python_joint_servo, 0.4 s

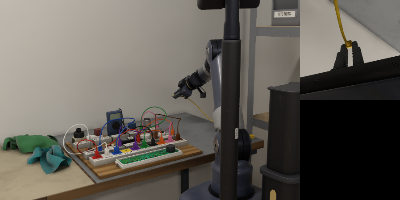R joints 33 38 71 59 36 58, 673 -261 163, 83 7 -55, -44 67 -60, 13. Torso joints 424. Base. Camera -724 911 547, 79 -57 -22, -59 -81 -3
arm.servo_j([0.573, 0.658, 1.241, 1.035, 0.633, 1.020])
arm.gripper.move(0.013)
torso.move(0.424)
base.move(0.000, 0.000, 0.000)

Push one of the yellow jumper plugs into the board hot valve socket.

arm.servo_j([0.501, 0.468, 1.435, 0.988, 0.670, 0.673])
arm.gripper.move(0.000)
